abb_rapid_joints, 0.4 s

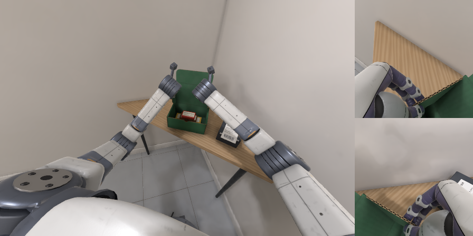R joints 66 -3 -62 76 13 -102 144, 678 61 192, 58 38 -72, 31 -92 -24, 0, tips 15 38 124, 23 53 125, 6 52 125, -10 43 56, -22 41 51. L joints 41 23 -23 105 0 -107 119, 650 275 192, 66 -22 -72, -6 -97 24, 0, tips 16 -39 125, 24 -54 126, 6 -54 125, -10 -43 56, -22 -41 51. Torso joints 678. Base. Head 22 45. Camera 125 31 592, 65 26 -71, 37 -93 0
T_ROB_R: MoveAbsJ [66.3,-2.5,-62.0,75.6,12.8,-102.1,144.2], vmax, fine, tool0;
T_ROB_R: g_MoveTo 0.0;
T_ROB_R: Set_thumb [15.2,37.6,124.3];
T_ROB_R: Set_index [23.1,52.6,125.2];
T_ROB_R: Set_middle [5.8,52.3,124.7];
T_ROB_R: Set_ring [-10.2,42.8,55.7];
T_ROB_R: Set_little [-21.9,41.5,50.8];
T_ROB_L: MoveAbsJ [40.7,23.2,-23.1,104.8,-0.2,-107.2,119.3], vmax, fine, tool0;
T_ROB_L: g_MoveTo 0.0;
T_ROB_L: Set_thumb [15.6,-39.4,124.7];
T_ROB_L: Set_index [23.8,-53.9,126.0];
T_ROB_L: Set_middle [5.7,-54.0,125.5];
T_ROB_L: Set_ring [-10.1,-43.2,55.5];
T_ROB_L: Set_little [-21.8,-41.5,50.7];
Set_torso [678.0];
Set_base [0.0,0.0,0.0];
Set_head [22.0,45.1];

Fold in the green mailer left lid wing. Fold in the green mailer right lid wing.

T_ROB_R: MoveAbsJ [67.5,-3.0,-63.4,74.2,14.6,-101.6,146.9], vmax, fine, tool0;
T_ROB_R: g_MoveTo 0.3;
T_ROB_R: Set_thumb [17.1,48.7,120.9];
T_ROB_R: Set_index [22.3,48.8,123.9];
T_ROB_R: Set_middle [5.7,45.4,121.7];
T_ROB_R: Set_ring [-10.4,43.1,55.3];
T_ROB_R: Set_little [-21.5,41.5,50.9];
T_ROB_L: MoveAbsJ [41.2,21.3,-23.7,104.4,-2.7,-109.8,122.7], vmax, fine, tool0;
T_ROB_L: Set_thumb [17.9,-51.6,120.6];
T_ROB_L: Set_index [22.3,-47.4,123.7];
T_ROB_L: Set_middle [5.4,-48.3,123.1];
T_ROB_L: Set_ring [-10.4,-42.6,55.6];
T_ROB_L: Set_little [-21.3,-41.2,51.3];
